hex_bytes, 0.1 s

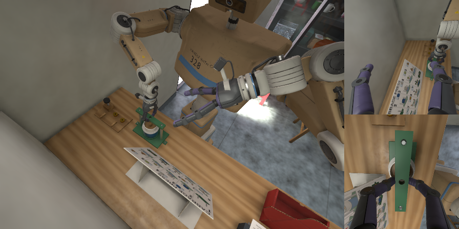R -53 731 505, 0 100 -1, 59 1 81, 23, tips 0 -20 145, 0 20 146. L 64 343 281, -81 58 6, 26 26 93, 126, tips 0 75 146, 0 -74 147. Base. Camera 902, 7 81 59, 100 -9 0

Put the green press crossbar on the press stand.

80180581B800800800EEA800800800800800800800800800800800800000800800800800800800800800800
